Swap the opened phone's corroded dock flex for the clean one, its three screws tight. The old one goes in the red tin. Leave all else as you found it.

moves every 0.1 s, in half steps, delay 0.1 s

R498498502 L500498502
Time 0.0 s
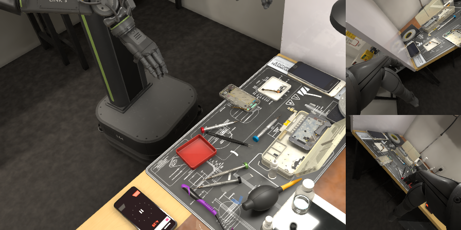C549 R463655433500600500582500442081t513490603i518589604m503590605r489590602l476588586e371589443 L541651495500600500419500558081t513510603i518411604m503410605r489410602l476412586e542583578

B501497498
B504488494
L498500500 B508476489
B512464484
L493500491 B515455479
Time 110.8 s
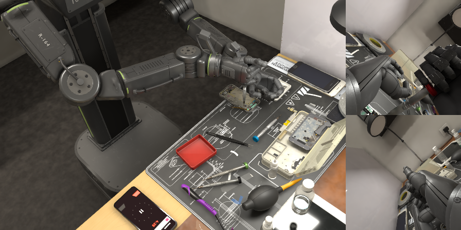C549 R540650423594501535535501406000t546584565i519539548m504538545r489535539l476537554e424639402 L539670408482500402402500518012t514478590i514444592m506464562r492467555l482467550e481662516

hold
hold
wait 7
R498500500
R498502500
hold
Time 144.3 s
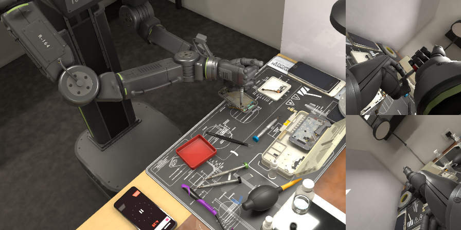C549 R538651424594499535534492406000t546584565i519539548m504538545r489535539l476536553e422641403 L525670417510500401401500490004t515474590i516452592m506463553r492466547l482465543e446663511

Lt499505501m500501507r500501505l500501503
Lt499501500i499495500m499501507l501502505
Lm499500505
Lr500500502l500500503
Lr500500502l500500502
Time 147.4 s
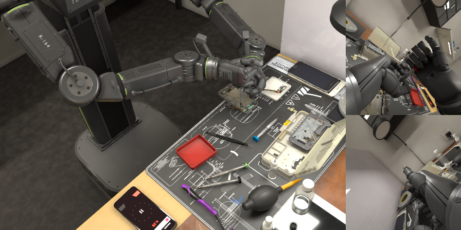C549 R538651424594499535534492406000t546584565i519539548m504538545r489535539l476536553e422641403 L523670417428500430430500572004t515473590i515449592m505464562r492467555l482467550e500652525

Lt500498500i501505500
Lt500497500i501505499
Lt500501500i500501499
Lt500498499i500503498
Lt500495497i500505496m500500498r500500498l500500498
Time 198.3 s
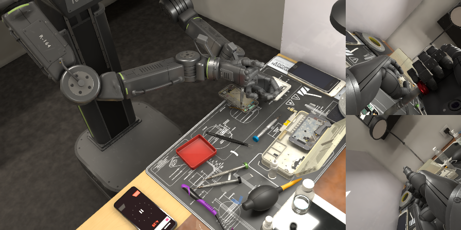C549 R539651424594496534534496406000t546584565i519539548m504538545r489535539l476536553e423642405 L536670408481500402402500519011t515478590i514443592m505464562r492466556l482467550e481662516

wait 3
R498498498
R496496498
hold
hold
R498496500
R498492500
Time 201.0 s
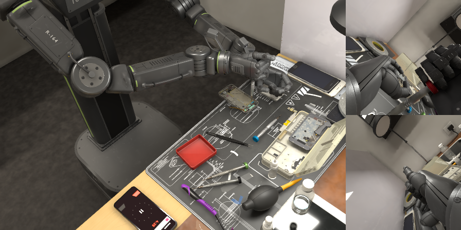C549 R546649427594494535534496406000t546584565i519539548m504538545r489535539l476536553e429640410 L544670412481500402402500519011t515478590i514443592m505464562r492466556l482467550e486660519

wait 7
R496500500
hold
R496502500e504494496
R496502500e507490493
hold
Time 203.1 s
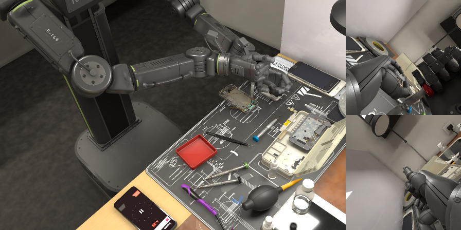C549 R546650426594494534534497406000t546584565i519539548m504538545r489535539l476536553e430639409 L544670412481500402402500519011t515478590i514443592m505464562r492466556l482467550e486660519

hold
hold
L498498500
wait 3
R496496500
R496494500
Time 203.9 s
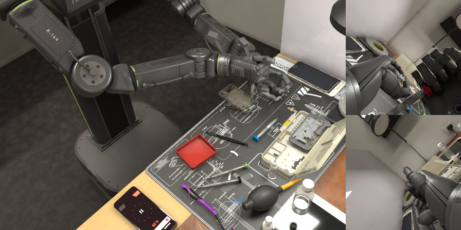C549 R546650426594494534534497406000t546584565i519539548m504538545r489535539l477536553e430639409 L544670412481500402402500519011t515478590i514443592m505464562r492466556l482467550e486660519

R498492500
R498494500
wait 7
R496500500
hold
hold
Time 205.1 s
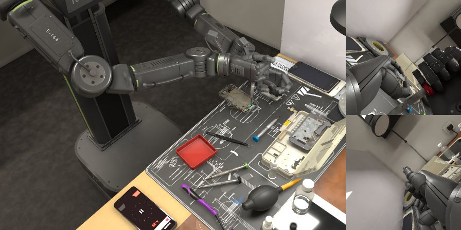C549 R546650426594494534534497406000t546584565i519539548m504538545r489535539l476536553e430639409 L544670412481500402402500519011t515478590i514443592m505464562r492466556l482467550e486660519

hold
hold
hold
R498498500
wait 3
R498496502
hold
R498498502
R498500500
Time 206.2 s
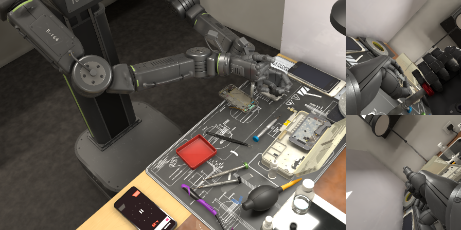C549 R546650427594494534534497406000t546584565i519539548m504538545r489535539l476536553e430639409 L544670412481500402402500519011t515478590i514443592m505464562r492466556l482467550e486660519

hold
hold
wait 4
R498500500
hold
R498500500
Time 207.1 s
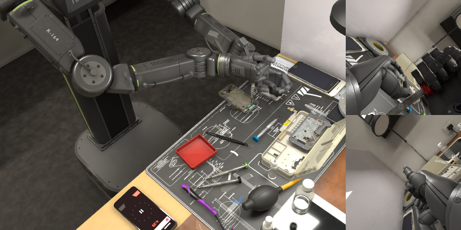C549 R546650427594494534534497406000t546584565i519539548m504538545r489535539l476536553e430639409 L544670412481500402402500519011t515478590i514443592m505464562r492466556l482467550e486660519

hold
hold
hold
hold
hold
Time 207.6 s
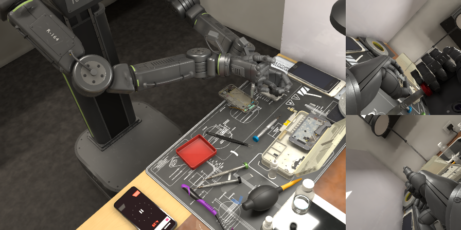C549 R546650427594494534534497406000t546584565i519539548m504538545r489535539l476536553e430639409 L544670412481500402402500519011t515478590i514443592m505464562r492466556l482467550e486660519

hold
L504498520
L509498539500502500500
L510498549500516500500
L505498546498530500500
L490498535498542500500
L473498527500546500500
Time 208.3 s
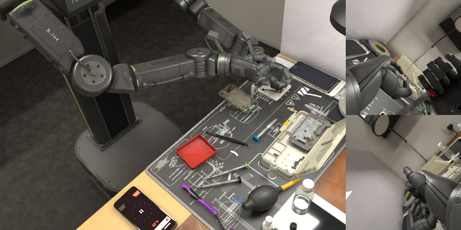C549 R546650427594494534534497406000t546584565i519539548m504538545r489535539l476536553e430639409 L546669419474500403403500526011t515478590i514443592m505464562r492466556l482467550e490658525

L458498521500548500500
L452498518500550500500
L455498509500550498500
L462498498500548498500
L468498488500538498500
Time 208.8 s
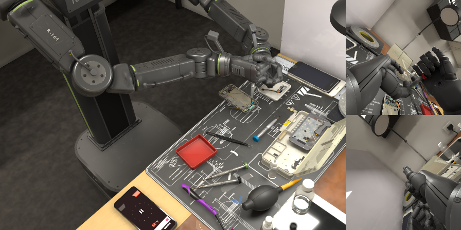C549 R546650427594494534534497406000t546584565i519539548m504538545r489535539l476536553e430639409 L537669424443500418418500557011t515478590i514443592m505464562r492466556l482467550e498653529

L474498481500526500500
L480498482502514500500
R496500500 L484496488
L489498493
hold
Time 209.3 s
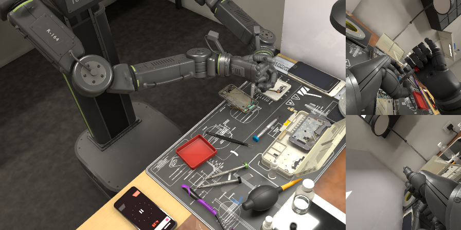C549 R546650427594494534534497406000t546584565i519539548m504538545r489535539l476536553e430639409 L532669421428500430430500572011t515478590i514443592m505464562r492466556l482467550e502651525

hold
hold
L498498500
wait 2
Lt500495500i501505500
hold
Lt500496500
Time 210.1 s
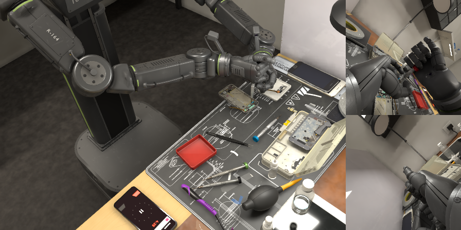C549 R546650427594494534534497406000t546584565i519539548m504538545r489535539l477536553e430639409 L531669421428500430430500572008t515476590i515445592m505464562r492466556l482467550e502651525

Lt500498500i500505500
Li500505500
Lt500499500i500505500
Lt500498500i501505500
Lt500497500i500501500
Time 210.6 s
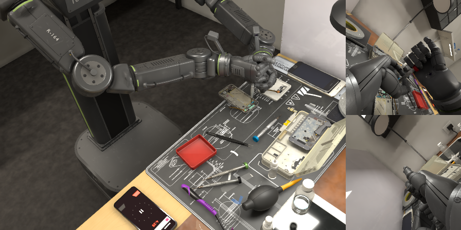C549 R546651427594494534534497406000t546584565i519539548m504538545r489535539l477536553e430639409 L531669421428500430430500572002t515472591i515452592m505464562r492466556l482467550e502651525

Lt500496500
Lt500500499i500502499
Lt500498499i501505498r500500499l500500499
Lt500496497i501508496m500500498r500500498l500500498
Lt501494497i502508496m500500497r500500497l501500498
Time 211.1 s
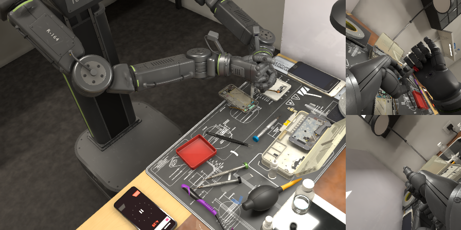C549 R546651427594494534534497406000t546584565i519539548m504538545r489535539l477536553e430639409 L531669421428500430430500572000t515471590i516453592m505464562r492466555l482467550e502651525

Ll501500498
Lt501494497m500500497r500500498l501499498
Lm500500497r500500498
Lr500500498l500500498
Lm500500497r500500498l500500498
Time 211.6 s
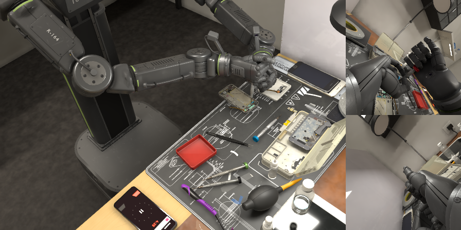C549 R546651427594494534534497406000t546584565i519539548m504538545r489535539l476536553e430639409 L531670421428500430430500572000t515470590i517455592m505464557r492466552l482466547e502651525

hold
Rl499500499 Lm500500497r500500498l500500498
hold
hold
Rl500500499 Lm500499499r500499499l500499499
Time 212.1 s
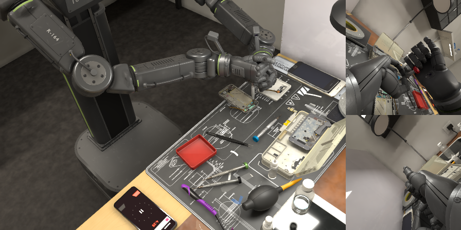C549 R546651427594494534534497406000t546584565i519539548m504538545r489535539l476536552e430639410 L531669421428500430430500572000t515470590i517455592m505464554r492466549l482466544e502651525

hold
L498500500
Rl500500499 L498500500500498500500
L496500500500486500500m500499500r500499499l500499499
Rl500500499 L496500500500472500500
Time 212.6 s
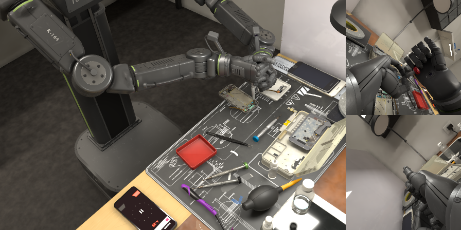C549 R546651427594494534534497406000t546584565i519539548m504538545r489535539l476536551e430639410 L532670421429500430430500571000t515470590i518455592m505463553r492466548l482465543e502651524

Rl500500499 L496500500500462500500
L496498502498458500500
Rl500500499 L496498502498456500500
L496498502500456500500
Rl500500499 L496498500500456500500
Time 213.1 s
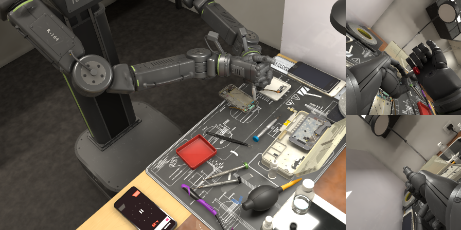C549 R546651427594494534534497406000t546584565i519539548m504538545r489535539l476536550e430639410 L532670421454500411411500546000t514470590i518455592m505462553r492465547l482465543e491657530

L496498500500456500500t503494498r499499499
Rl500500499 L496498500500456498500
L494498501500456500500
L496498500500456500500
Rl500500499 L496498500498456500500
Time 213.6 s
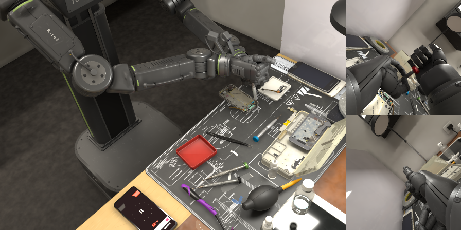C549 R546651427594494535534497406000t546584565i519539548m504538545r489535539l476536549e430639410 L533670421484500401401500516000t515470590i518455592m505462553r491464547l481464543e474662528

L496498500498456500500
L496498498500458500500
Rl500500499 L496498498500470500500
hold
L496498498500494500500
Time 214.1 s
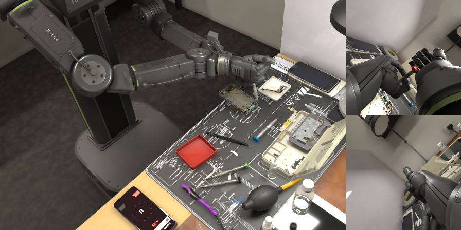C549 R546650426594494535534497406000t546584565i519539548m504538545r489535539l476536548e430639410 L533670421509500400400500491000t515470590i518455592m505462553r491464547l481464543e456665517

L498498500
Rl500500499 L498496500
hold
hold
hold
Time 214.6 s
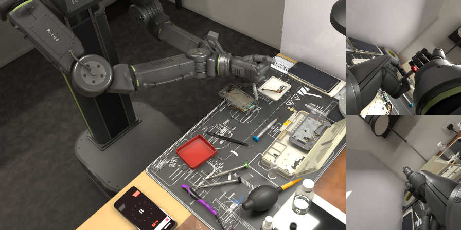C549 R546650427594494535534497406000t546584565i519539548m504538545r489535539l476537548e430639410 L533669421511500401401500489000t515470590i518455592m505462553r491464547l481464543e454665515

Rl500500499
Lt502495498
Lt501498499i500502499
Rl500500499 Lt500501500i500499500
Lt500501500
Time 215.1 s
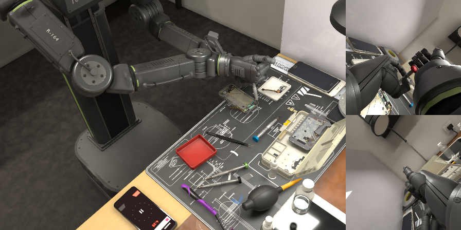C549 R546651427594494535534497406000t546584565i519539548m504538545r490535539l476537547e430639410 L533669421511500401401500489000t515471590i518454592m505462553r491464547l481464543e454665515

Ri501501499 Lt500502500i500498500
Rm500501499 Lt500503500i500497500
Lt500506500i500492500m500500501r500501501l500501501
Lt499508501i498491500m500501504l501502502
Ri500501500m500501500r500500502 Lt499505500m500502506r500500504l501503504
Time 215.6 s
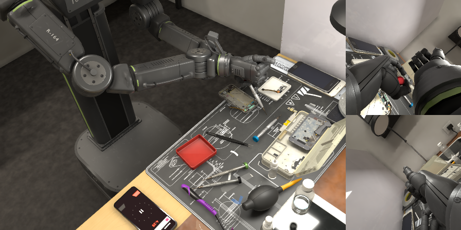C549 R546651427594494534534497406000t546584565i520539547m504538545r490535539l476537546e430639410 L533669421511500401401500489007t515475590i518449592m505462553r491464547l481465543e454665515

Rr500501502 Lt499501500m500501506r500501503l500501504
Lt500499500i498499500m500500505r500501506l500501503
Lm500500504
L498498500500502500500r500500503l501500501
Ri500501498m500502498r500501497l500500499 L498498500500514500500r500500502l501500501
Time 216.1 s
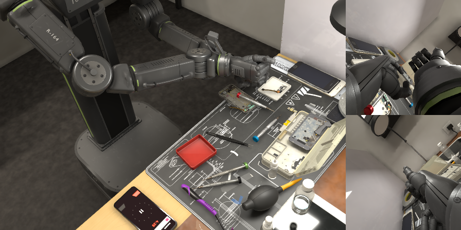C549 R546651427594494534534497406000t546584565i520539548m504538545r490535541l476537546e430639410 L533669421511500401401500489012t514478591i514443592m505464562r491466553l482467547e454665515

L500498500500528498500l501500501
L500500500500538500500l500500501
L500500502500544500500r500500501l500500502
Rl500500499 L500500502500544500500
L500500502500546500500e604472543
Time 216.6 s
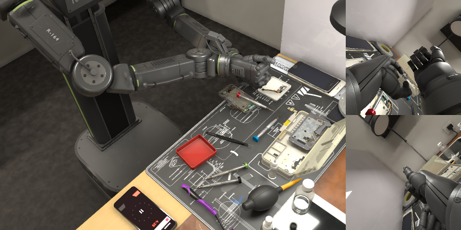C549 R546651427594494534534497406000t546584565i519539547m504538544r490535539l476537545e430639410 L533669420488500401401501512012t514478591i514443592m505464562r491466555l482467549e469664525

L500498500500544500500
L500498502500544500500
Rl500500499 L500498502502544500500
L500498500502544500500
L500498500502544500500
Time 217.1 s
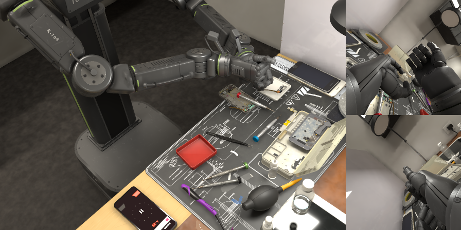C549 R546651427594494534534497406000t546584565i519539547m504538544r490535539l476537544e430639410 L532669420458500409409500542012t514478591i514443592m505464562r491466556l482467550e487658531

L500498500500546500500e566468478
Rl499500499 L500498500500546500500
L500496500500542498500
L500496500500528498500
hold
